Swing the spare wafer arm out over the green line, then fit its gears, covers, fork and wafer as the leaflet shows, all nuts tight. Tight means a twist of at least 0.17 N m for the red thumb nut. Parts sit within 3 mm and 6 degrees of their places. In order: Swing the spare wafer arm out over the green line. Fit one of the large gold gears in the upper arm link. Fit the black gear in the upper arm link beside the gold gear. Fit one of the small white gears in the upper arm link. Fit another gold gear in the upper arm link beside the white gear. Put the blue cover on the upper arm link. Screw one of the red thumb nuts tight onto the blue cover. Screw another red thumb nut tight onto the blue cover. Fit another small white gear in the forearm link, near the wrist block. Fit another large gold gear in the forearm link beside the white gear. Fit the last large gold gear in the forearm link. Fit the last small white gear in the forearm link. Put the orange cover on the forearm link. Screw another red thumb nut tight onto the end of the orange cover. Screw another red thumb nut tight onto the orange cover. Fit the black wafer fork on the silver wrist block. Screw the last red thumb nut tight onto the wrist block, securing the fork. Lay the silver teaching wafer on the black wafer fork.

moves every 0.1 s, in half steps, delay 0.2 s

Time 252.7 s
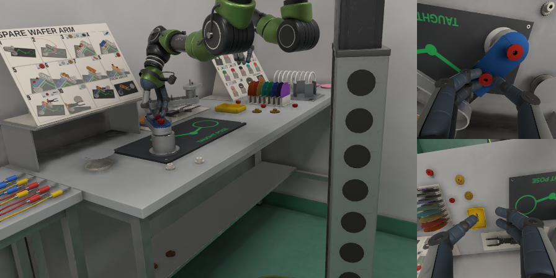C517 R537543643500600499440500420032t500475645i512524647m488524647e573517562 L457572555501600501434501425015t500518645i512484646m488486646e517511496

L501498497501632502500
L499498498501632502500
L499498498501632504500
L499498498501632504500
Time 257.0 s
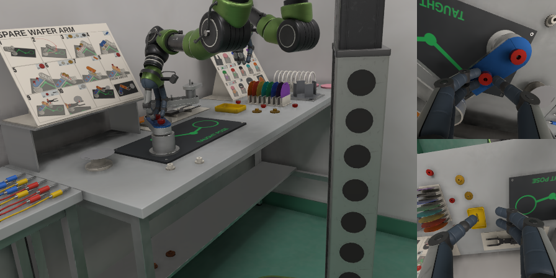C517 R538543643500600500440500420032t500475645i512524647m488524647e573517562 L457572555499600500461500408018t500518646i512482647m488483646e513509500

Lt500498499i500503499m500501500
Lt500493498i500506499m500503499
Lt500491497i500508498m500505498
L503500497502506499500i500508498
L502500499502540499500m500505498
L502500499502578499500
L502498499500610500500t500492497m500505498
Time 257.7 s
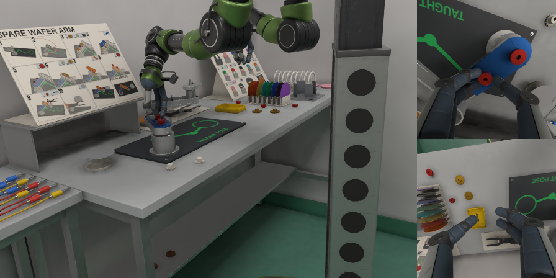C517 R537543643500600500440500420032t500475645i512524647m488524647e573517562 L457572555500600501456500410016t500517645i512483647m488485646e514509499

L502498499501626502500t500491497i500509497m500505498
L502498499501632502500t500490497m500506498
L502500499501632502500t500489496i500510497
L504498499501632504500
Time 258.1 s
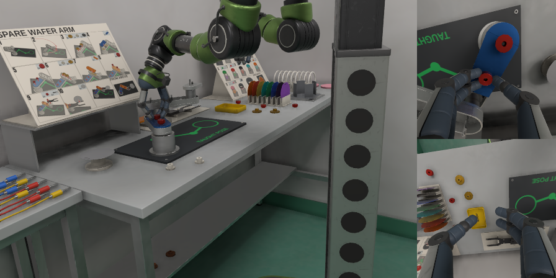C517 R538543642500600500440500420032t500475645i512524647m488524647e573517562 L457572555501600501412502453015t500517645i512484647m488485646e520513491

L504500499501632504500
L504500499503634503500
L504498499503626503500
L502498499503592503500
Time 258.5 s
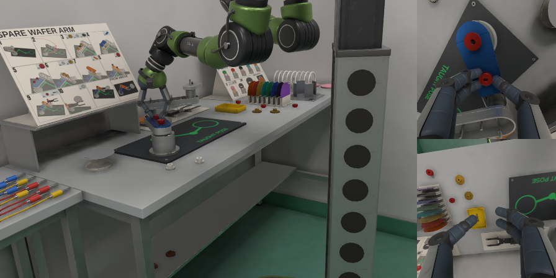C517 R538543642500600500440500420032t500475645i512524647m488524647e573517562 L457572555502600500403502523015t500517645i512484647m488485646e525516482

L499498498503554503500
L499498498
hold
hold
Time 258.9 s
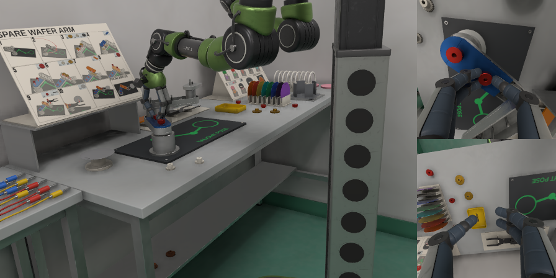C517 R538543642500600500440500420032t500475645i512524647m488524647e573517562 L457572555501600501420500559015t500517645i512484647m488485646e527517478

hold
L499498498500496500500t500492497i500508497m500505498
L499498496500486500500t500498499i500503499m500502499
L500500496500452500500t500501500i500499500m500499500
L500500496499418498500t500502500i500498500m500498500
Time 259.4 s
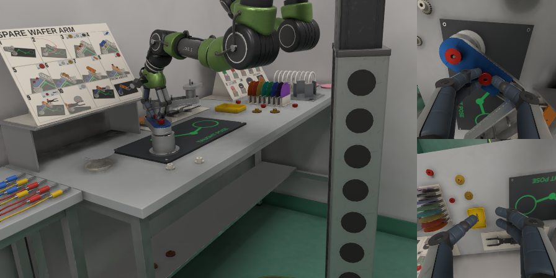C517 R538543643500600500440500420032t500475645i512524647m488524647e573517562 L457572555501600501420500560015t500517645i512483647m488484646e527517478

L500500496497390499500t500503500i500497500m500498500
L500498496498376501500
L501498497499370503500
L499498498499370503500
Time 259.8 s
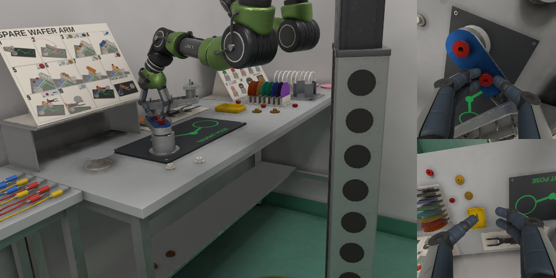C517 R537543642500600500440500420032t500475645i512524647m488524647e573517562 L457572555502600500402502521021t500520645i512481647m488482646e525516482

L499498498499370503500
L499498498498370501500
L501498497498370501500
L501498497497376499500
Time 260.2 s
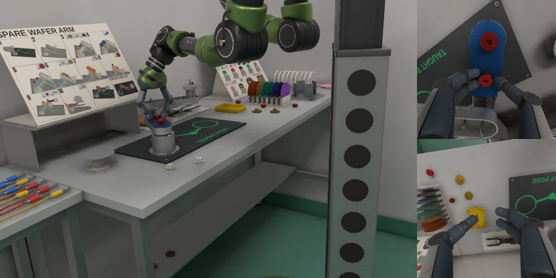C517 R538543642500600500440500420032t500475645i512524647m488524647e573517562 L457572554501600501412501452022t500520645i512480647m488481646e520513492

L503496497497408499500t500499500
hold
Lt500499500i500499500
L501498497t500501500m500499500
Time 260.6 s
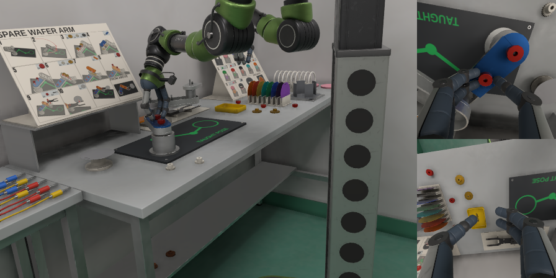C517 R537543643500600500440500420032t500475645i512524647m488524647e573517562 L457572554500600501456501410022t500520645i512480647m488481646e514509499

hold
hold
Lt500497500i500505499m500504500
Lt500496500i500506499
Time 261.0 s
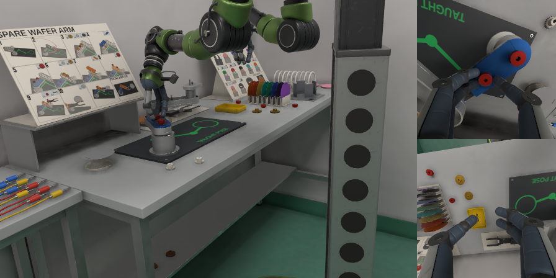C517 R538543642500600500440500420032t500475645i512524647m488524647e573517562 L457572554501600500461501408023t500520645i512479647m488481646e513509500

Lm500505500
Lt500501500i500501500m500501500
Lt500496499i500503499m500503499
Lt500492497i500506498m500505498
L501498497500506500500t500489496i500508497m500508497
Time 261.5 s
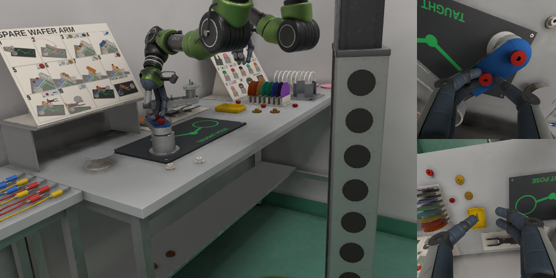C517 R538543643500600500440500420032t500475645i512524647m488524647e573517562 L457572554501600500461501408018t500518645i512483647m488484647e513509500

L501498497500540500500
L502498499500578500500i500508497
L501498497501610502500
L501498497501626502500
L501498497501632502500
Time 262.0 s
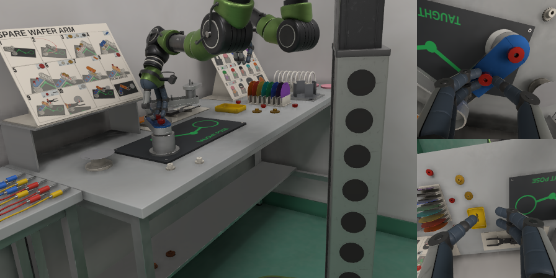C517 R537543643500600499440500420032t500475645i512524647m488524647e573517562 L457572554502600500440501420015t500517645i512484646m488485646e517511496

L499498498501632502500
L499498498501632502500
L499498498501632504500
L499498498501634504500
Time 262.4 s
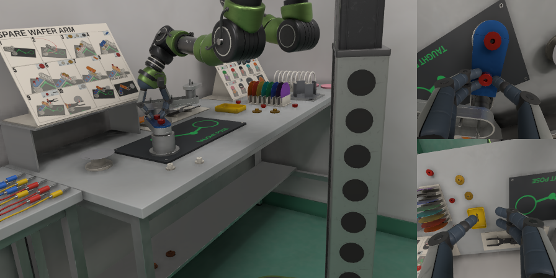C517 R538543643500600499440500420032t500475645i512524647m488524647e573517562 L457572555502600500402502478015t500517645i512484646m488485646e523515486

L499496498501626504500
L497496497501592504500
L497496497503554503500
hold
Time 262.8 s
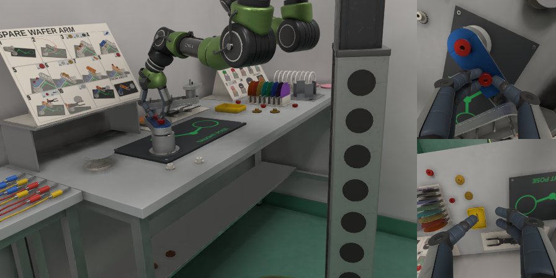C517 R538543643500600499440500420032t500475645i512524647m488524647e573517562 L457572555501600498412502547015t500517645i512484646m488485646e526517479

hold
hold
hold
L499498496502496499500t500493498i500506498m500506498
